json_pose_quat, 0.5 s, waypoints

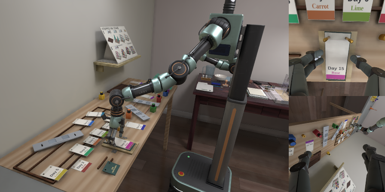R 330 -74 252, 36 79 -50, -35 61 72, 126, tips 0 -75 146, 12 74 147, -12 74 147. L 408 656 30, 0 0 -100, 9 -100 0, 66, tips 0 42 142, 12 -41 143, -12 -41 143. Base. Camera -56 1317 615, 40 -83 -39, -89 -45 5
{"right": {"position": [0.330, -0.074, 0.252], "rotation": [0.245, -0.076, 0.862, 0.438], "gripper": 0.126, "thumb": [0.000, -0.075, 0.146], "index": [0.012, 0.074, 0.147], "middle": [-0.012, 0.074, 0.147]}, "left": {"position": [0.408, 0.656, 0.030], "rotation": [0.002, -0.999, -0.044, -0.002], "gripper": 0.066, "thumb": [0.000, 0.042, 0.142], "index": [0.012, -0.041, 0.143], "middle": [-0.012, -0.041, 0.143]}, "base": [0.000, 0.000, 0.000]}

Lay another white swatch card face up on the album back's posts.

{"right": {"position": [0.331, -0.074, 0.251]}, "left": {"position": [0.408, 0.656, 0.041], "rotation": [0.001, -0.999, -0.044, -0.001], "gripper": 0.059, "thumb": [0.000, 0.037, 0.137], "index": [0.012, -0.038, 0.140], "middle": [-0.012, -0.038, 0.140]}}
